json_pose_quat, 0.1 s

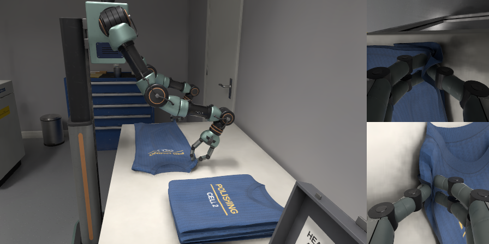R 397 -323 31, -51 6 -86, -79 36 50, 1, tips 0 -5 146, 12 14 147, -12 14 148. L 436 274 31, -52 6 -85, 81 -27 -51, 0, tips 0 7 145, 12 -8 147, -12 -9 146. Base. Camera 37 -1358 559, 26 92 -31, 96 -27 2
{"right": {"position": [0.397, -0.323, 0.031], "rotation": [0.205, 0.536, -0.800, -0.175], "gripper": 0.001, "thumb": [0.000, -0.005, 0.146], "index": [0.012, 0.014, 0.147], "middle": [-0.012, 0.014, 0.148]}, "left": {"position": [0.436, 0.274, 0.031], "rotation": [0.186, -0.771, -0.576, 0.198], "gripper": 0.000, "thumb": [0.000, 0.007, 0.145], "index": [0.012, -0.008, 0.147], "middle": [-0.012, -0.009, 0.146]}, "base": [0.000, 0.000, 0.000]}

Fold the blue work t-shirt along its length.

{"right": {"position": [0.397, -0.323, 0.032], "gripper": 0.012, "thumb": [0.000, -0.021, 0.145], "index": [0.012, 0.023, 0.145], "middle": [-0.012, 0.022, 0.146]}, "left": {"position": [0.436, 0.274, 0.033], "gripper": 0.012, "thumb": [0.000, 0.022, 0.144], "index": [0.012, -0.021, 0.146], "middle": [-0.012, -0.022, 0.145]}}
